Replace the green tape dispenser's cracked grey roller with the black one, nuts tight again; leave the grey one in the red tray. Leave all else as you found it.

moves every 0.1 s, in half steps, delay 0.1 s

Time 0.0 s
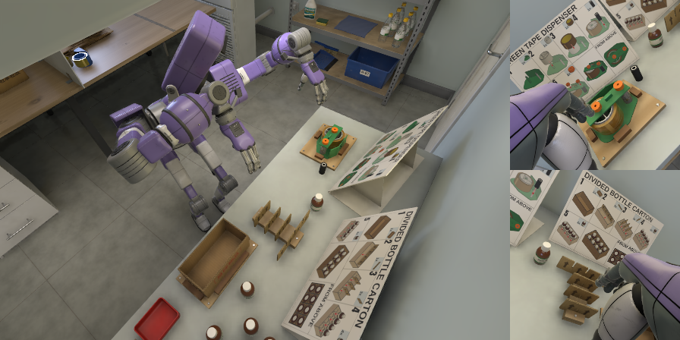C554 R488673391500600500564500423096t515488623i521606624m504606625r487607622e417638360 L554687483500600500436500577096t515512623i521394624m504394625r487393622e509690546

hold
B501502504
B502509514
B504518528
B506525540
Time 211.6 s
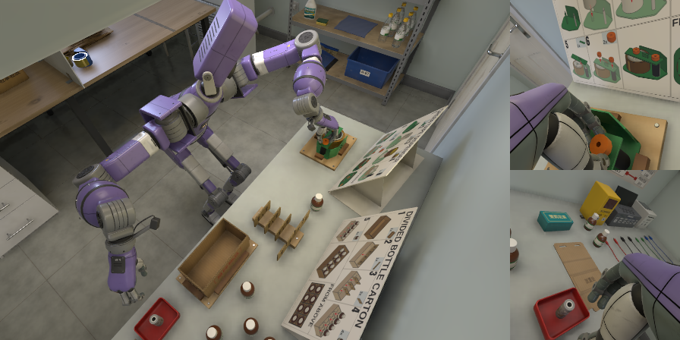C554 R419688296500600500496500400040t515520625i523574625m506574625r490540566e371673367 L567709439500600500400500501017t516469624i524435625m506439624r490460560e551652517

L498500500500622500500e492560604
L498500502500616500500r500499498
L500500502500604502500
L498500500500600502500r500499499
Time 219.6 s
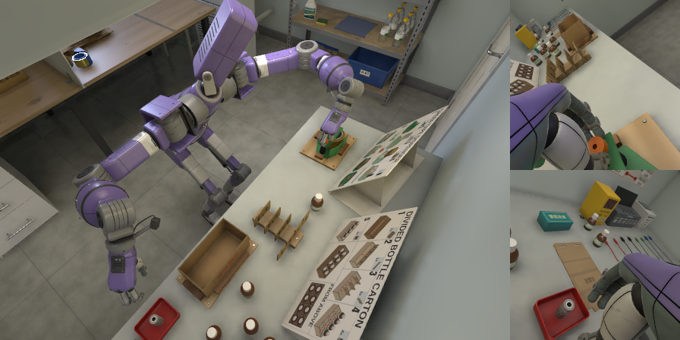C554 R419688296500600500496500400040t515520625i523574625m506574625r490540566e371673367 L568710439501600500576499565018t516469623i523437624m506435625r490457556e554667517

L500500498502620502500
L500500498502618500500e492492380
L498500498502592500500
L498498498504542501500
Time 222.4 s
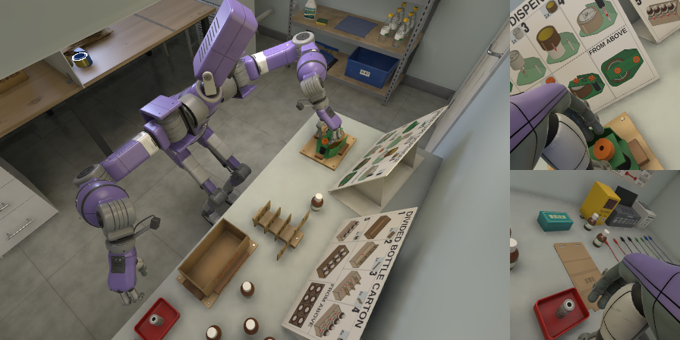C554 R419688296500600500496500400040t515520625i523574625m506574625r490540566e372674367 L567706439499600500411499545032t514477624i524429626m506429625r490460566e551659526

L500502498502380500500e511466390
L500502498502382500500
L500498500502384500500e494468393
L500502502504382501500e483460395
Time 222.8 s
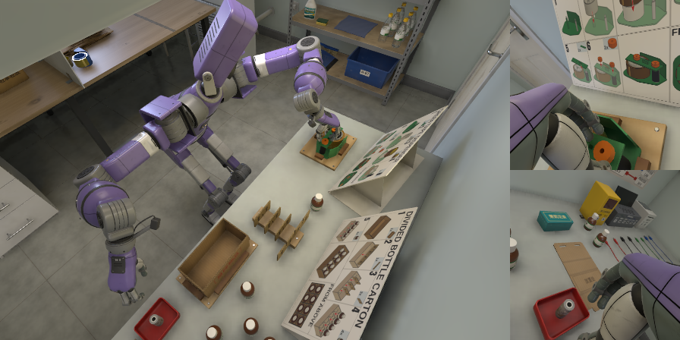C554 R419688296500600500496500400040t515520625i523574625m506574625r490540566e371673367 L568707439499600498407499462032t514477624i524429626m506429625r490460566e552653505

L500500502504384501500e474454403
L500500500504384501500e470462411
L500498500502384500500e470472421
L500502500502388500500e475488436
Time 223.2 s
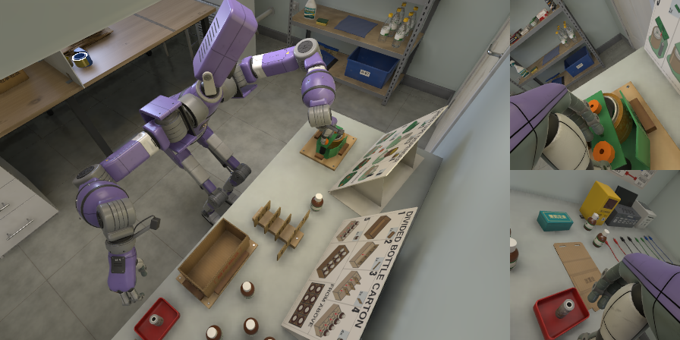C554 R419688296500600500496500400040t515520625i523574625m506574625r490540566e371673367 L568707439500600500466500406032t514477624i524429626m506429625r490460566e547646487

L500512500500418500500e486500457
L500520500500452500500e494506477
L500516500500480500500e500508490
hold
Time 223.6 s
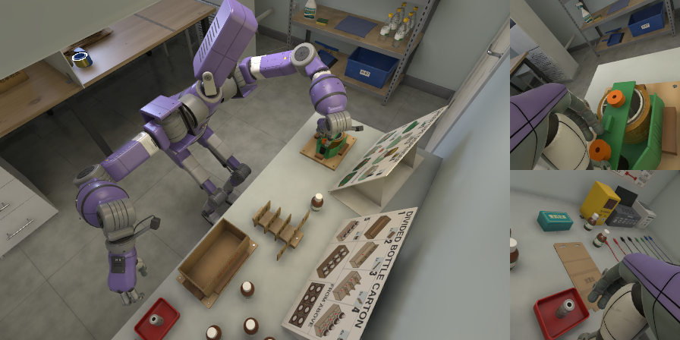C554 R419688296500600500496500400040t515520625i523574625m506574625r490540566e372674367 L568709439500600500507500400033t514477624i524429626m506429625r490460566e545646481

hold
hold
L500500500500506500500t501498501i500504500m500502501
L500500500500508500500t501496501i500506500m500504501
L500500500500506500500t500495500i500506500m500505500
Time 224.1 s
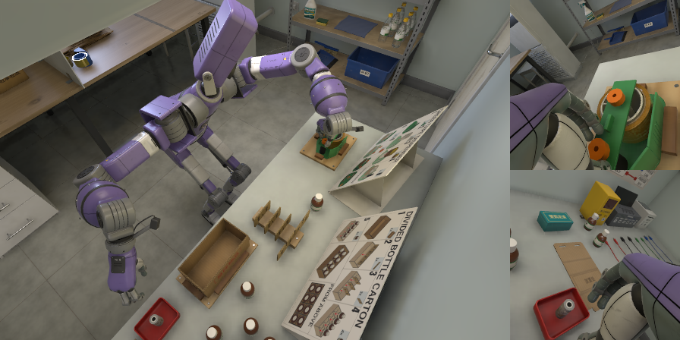C554 R419688296500600500496500400040t515520625i523574625m506574625r490540566e372674367 L568710439500600500505500400031t515476625i524431626m506430626r490460566e545646481

L500500500500504500500t500494500i500506500m500506500
L500500500500516500500t500496499i499502499m500502499
L500500500500536500500t501491497i499503498m500503498r500500498
L500500500500568500500t501486496i499505498m500505497r500500497
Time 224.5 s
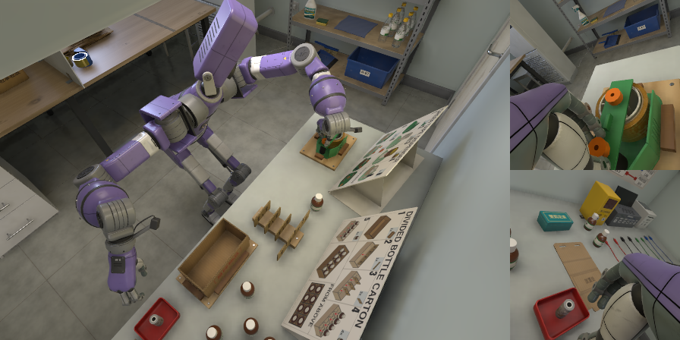C554 R419688296500600500496500400040t515520625i523574625m506574625r490540566e372674367 L568710439500600500496500400022t515473625i524436625m506435625r490460566e545645482

L500500500500596500500e502474543
L500498502500612500500t500487496i499507498m499506498r500500497
L500500502500614500500t500485496i499508498r500500497e514492578
L500500500500612500500t500483495m500507498e525522592
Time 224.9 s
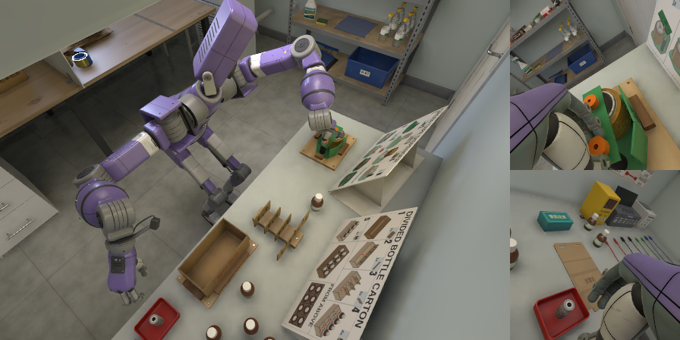C554 R419688296500600500496500400040t515520625i523574625m506574625r490540566e372674367 L567710439500600500433500426019t516471624i523437625m506436624r490460562e547641494

L500500500498614500500t499482494i499509497r500500497e529544603
L500502500498614502500e527562613
L500502502498612502500r500499497
L502500502498612500500
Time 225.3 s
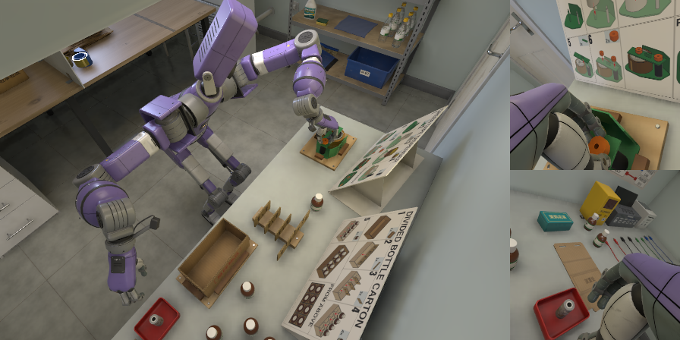C554 R419688296500600500496500400040t515520625i523574625m506574625r490540566e371673367 L567710439500600500400500498018t516470624i524437625m506436625r490460559e551652515

L500500502498614500500e494560605
L500500502500610502500r500499499
L502500502500604502500
L502500500498602502500
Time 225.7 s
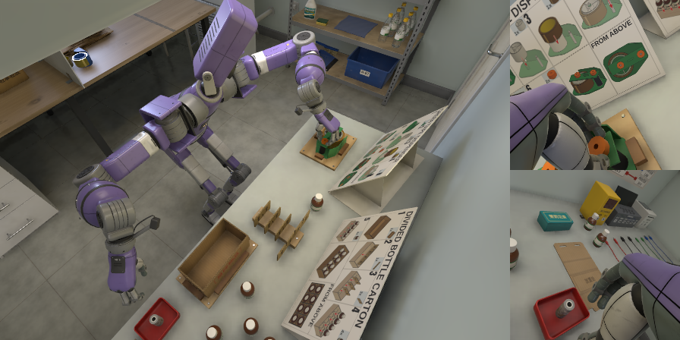C554 R419688296500600500496500400040t515520625i523574625m506574625r490540566e371674367 L567710439500600501429499570018t515470624i524437625m506436625r490458557e549661533

L504500501498598502500
L504500501500594502500e502514498
L502500500499592504500m499507497r500499499e508506479
L502500500499596504500
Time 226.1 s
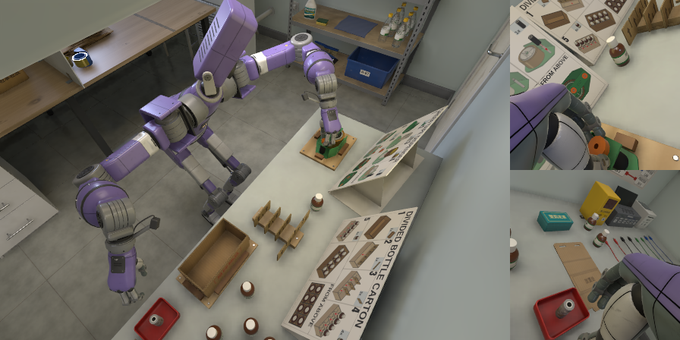C554 R419688296500600500496500400040t515520625i523574625m506574625r490540566e371673367 L567710439501600501491499600018t515470624i524437625m506436625r490458556e550665534

L502500500500602502500
L502500500500610502500e524510419
L502500498502614502500t499484495
L502500498502616502500
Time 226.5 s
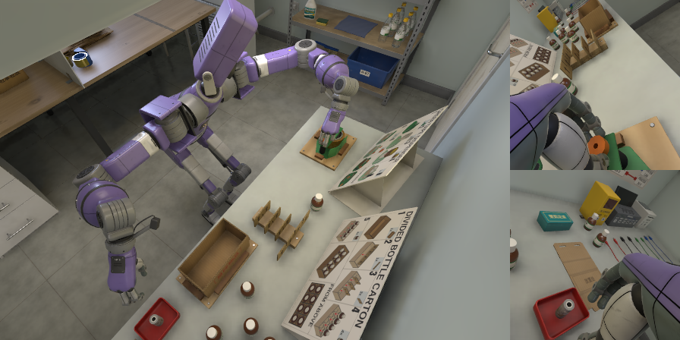C554 R419688296500600500496500400040t515520625i523574625m506574625r490540566e371673367 L568710439501600500561500579018t515469624i524436625m505436625r490457555e554667519

L500502500502616502500e509500379
L500500500504604503500
L498498500504570503500
L500500500502526500500
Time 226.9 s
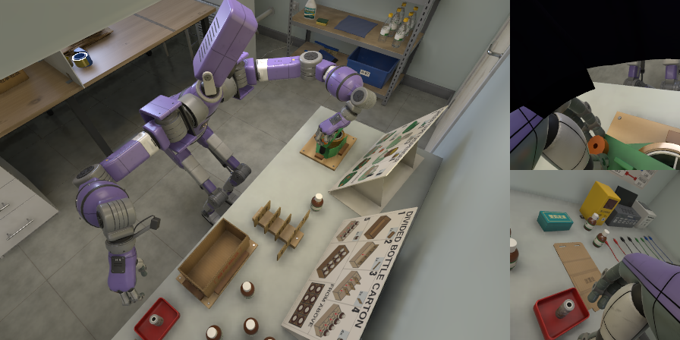C554 R419688295500600500496500400040t515520625i523574625m506574625r490540566e371673367 L568710439500600500599500514018t516469624i524436625m505436625r490457555e555667499

hold
hold
L500500500502506500500t496484495
L500500500500534500500
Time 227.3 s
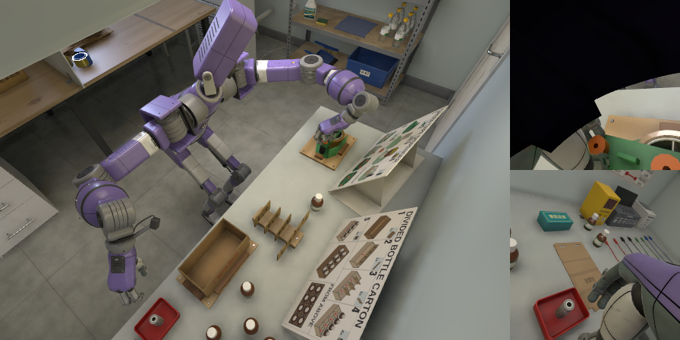C554 R419688296500600500496500400040t515520625i523574625m506574625r490540566e371673367 L568710439500600500600500508018t517469624i524436625m505436624r490457555e555667498

L500500500500564500500e490486443
L500500500502556500500e486476455
hold
L502500500500506500500
